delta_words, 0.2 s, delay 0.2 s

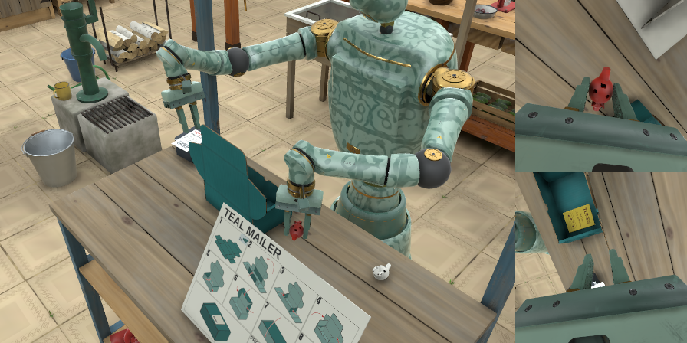R -200 762 1219, 19 95 -26, -81 0 -59, 28. L 93 889 910, -5 99 -16, -97 -1 23, 37. Base. Camera 1001, 0 61 80, 100 1 0

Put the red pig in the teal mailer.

R right 1 L right 14 up 13 away 60 tipaway 1 cw 19 tipleft 1 close 3 B500500500
